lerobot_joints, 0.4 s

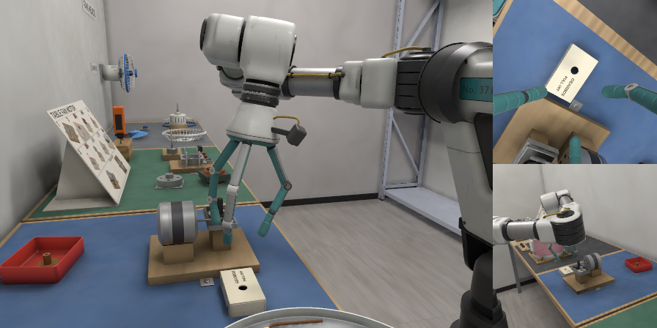R joints 96 46 -77 124 -94 95 -110, 442 -91 113, 19 6 -98, 97 13 19, 78, tips 0 -46 199, 39 22 200, -39 23 200. Torso joints 255. Camera 505 446 357, -14 -96 -24, -99 15 0
{"j1.pos": 96.4, "j2.pos": 45.5, "j3.pos": -77.5, "j4.pos": 124.0, "j5.pos": -93.9, "j6.pos": 94.9, "j7.pos": -110.2, "grip.pos": 45, "thumb_x.pos": 0.0, "thumb_y.pos": -45.7, "thumb_z.pos": 199.5, "index_x.pos": 39.4, "index_y.pos": 22.4, "index_z.pos": 199.7, "middle_x.pos": -38.9, "middle_y.pos": 22.7, "middle_z.pos": 199.6, "t1.pos": 254.7}

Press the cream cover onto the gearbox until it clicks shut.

{"j1.pos": 93.8, "j2.pos": 40.7, "j3.pos": -80.0, "j4.pos": 123.1, "j5.pos": -97.1, "j6.pos": 92.7, "j7.pos": -125.7, "grip.pos": 45, "thumb_x.pos": 0.0, "thumb_y.pos": -45.6, "thumb_z.pos": 199.5, "index_x.pos": 39.7, "index_y.pos": 22.5, "index_z.pos": 199.8, "middle_x.pos": -38.9, "middle_y.pos": 23.0, "middle_z.pos": 199.6, "t1.pos": 254.6}
